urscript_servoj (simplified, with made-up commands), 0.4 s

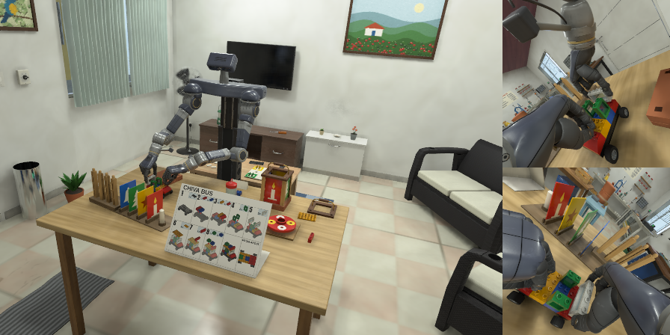R joints 25 45 -52 72 17 -68 29, 636 -168 85, 0 -1 -100, 100 -4 1, 40, tips 15 7 125, 16 80 125, 6 45 62, -10 43 56, -22 42 51. L joints -6 32 -19 63 49 -40 -45, 616 -69 76, 29 -33 -90, -58 68 -44, 0, tips 15 -41 124, 24 -50 125, 7 -50 125, -10 -41 61, -21 -40 55. Torso joints 599. Base. Camera 2138 962 906, -88 -31 -37, -35 93 6
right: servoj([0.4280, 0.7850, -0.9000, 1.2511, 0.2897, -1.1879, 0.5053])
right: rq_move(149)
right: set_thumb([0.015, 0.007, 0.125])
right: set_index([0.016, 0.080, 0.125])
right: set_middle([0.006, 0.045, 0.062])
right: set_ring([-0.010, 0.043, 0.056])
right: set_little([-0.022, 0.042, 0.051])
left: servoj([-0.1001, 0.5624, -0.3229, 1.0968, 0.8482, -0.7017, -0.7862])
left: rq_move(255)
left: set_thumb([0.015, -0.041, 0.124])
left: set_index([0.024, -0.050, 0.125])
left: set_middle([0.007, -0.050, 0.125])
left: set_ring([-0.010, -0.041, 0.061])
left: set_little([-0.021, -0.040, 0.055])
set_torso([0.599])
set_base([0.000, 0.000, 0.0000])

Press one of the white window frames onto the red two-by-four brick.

right: servoj([0.4281, 0.7854, -0.8985, 1.2486, 0.2950, -1.1876, 0.5013])
right: rq_move(189)
right: set_thumb([0.016, 0.028, 0.123])
right: set_index([0.017, 0.060, 0.122])
right: set_middle([0.006, 0.044, 0.063])
right: set_little([-0.021, 0.041, 0.051])
left: servoj([-0.1018, 0.5610, -0.3228, 1.0812, 0.8618, -0.6894, -0.8043])
left: set_thumb([0.016, -0.046, 0.123])
left: set_index([0.023, -0.048, 0.124])
left: set_middle([0.006, -0.048, 0.124])
set_base([0.000, 0.000, 0.0001])
